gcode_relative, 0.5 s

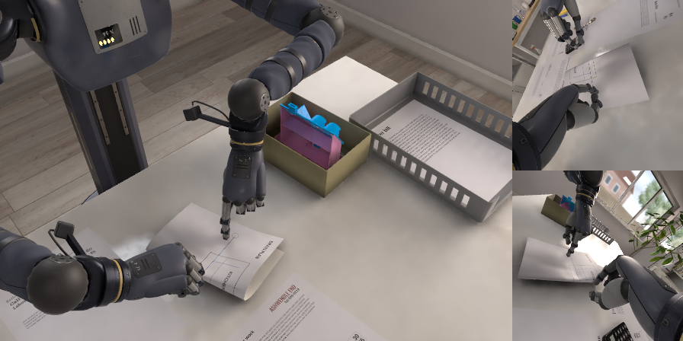R 582 -192 67, 6 33 -94, 21 92 34, 3, tips 15 34 124, 16 60 125, 7 44 75, -10 41 66, -21 39 60. L 490 -6 25, -11 13 -99, -63 76 17, 0, tips 32 -78 95, 29 -109 121, 5 -40 64, -10 -38 59, -22 -37 55. Camera 995 -384 764, -54 45 -71, 66 75 -2

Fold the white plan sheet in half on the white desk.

T1 G91 G1 X0.0 Y0.0 Z0.0 A0.0 B0.0 C0.0 S3.5
T2 G91 G1 X5.7 Y-2.4 Z-0.7
